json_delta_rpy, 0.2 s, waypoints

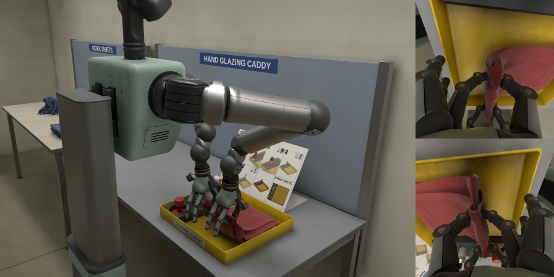R 333 -126 99, 7 10 -99, -100 0 -7, 6, tips 0 -28 145, 23 77 145, 0 -4 144, -23 78 145. L 325 -12 98, 6 -11 -99, 100 1 6, 4, tips 0 28 144, 23 -77 145, 0 6 143, -23 -77 145. Base. Camera -443 -958 772, 60 74 -30, 78 -63 1

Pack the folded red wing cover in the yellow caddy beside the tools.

{"right": {"position": {"x": -25.7, "y": -0.4, "z": -13.7}, "rotation": {"roll": 0.2, "pitch": 3.0, "yaw": 0.5}, "grip": 0.00, "thumb": {"thumb_x": 0.0, "thumb_y": 10.7, "thumb_z": -3.1}, "index": {"index_x": 0.0, "index_y": -0.5, "index_z": -0.6}, "middle": {"middle_x": 0.0, "middle_y": -13.9, "middle_z": -8.0}, "ring": {"ring_x": 0.0, "ring_y": -0.6, "ring_z": 0.4}}, "left": {"position": {"x": -25.9, "y": 1.0, "z": -12.6}, "rotation": {"roll": 0.1, "pitch": 3.0, "yaw": -0.5}, "grip": 0.00, "thumb": {"thumb_x": 0.0, "thumb_y": -24.9, "thumb_z": -9.7}, "index": {"index_x": 0.0, "index_y": -0.1, "index_z": -0.1}, "middle": {"middle_x": 0.0, "middle_y": 28.4, "middle_z": -22.5}, "ring": {"ring_x": 0.0, "ring_y": -0.1, "ring_z": -0.1}}, "base": {"forward": 0.0, "left": -0.4, "turn_left": 0.0}}
